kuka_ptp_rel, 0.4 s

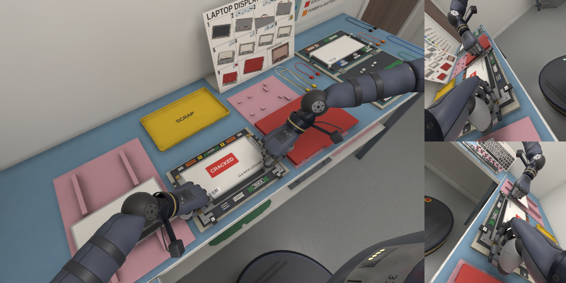R joints 82 60 -106 114 107 -39 -50, 413 -154 2, 1 6 -100, 5 100 6, 0, tips 18 35 106, 19 57 108, 6 44 69, -10 41 61, -22 40 55. L joints 79 55 -102 112 104 -40 -44, 423 123 3, 0 -5 -100, -3 100 -5, 0, tips 17 -35 106, 19 -57 108, 6 -44 69, -10 -41 62, -21 -40 56. Torso joints 643. Base. Camera 216 185 634, 50 -30 -82, -57 -82 -5

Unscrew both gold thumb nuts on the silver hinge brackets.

R: PTP_REL {A1 -2.55, A2 -7.83, A3 5.30, A4 -10.70, A5 12.03, A6 -19.78, A7 -28.56}
R: GRIP(0.0)
R: SET_thumb({thumb_x -0.1, thumb_y 2.2, thumb_z -0.7})
R: SET_index({index_x 0.9, index_y -2.0, index_z -1.6})
R: SET_ring({ring_x 0.1, ring_y -0.2, ring_z -1.8})
R: SET_little({little_x -0.4, little_y 1.0, little_z -0.9})
L: PTP_REL {A1 -8.90, A2 4.23, A3 6.93, A4 10.62, A5 -40.91, A6 1.64, A7 53.50}
L: GRIP(0.0)
L: SET_thumb({thumb_x -0.7, thumb_y -2.2, thumb_z -1.1})
L: SET_index({index_x -0.2, index_y 2.8, index_z -1.1})
L: SET_middle({middle_x 0.1, middle_y -0.1, middle_z -1.5})
SET_torso({t1 1.0})
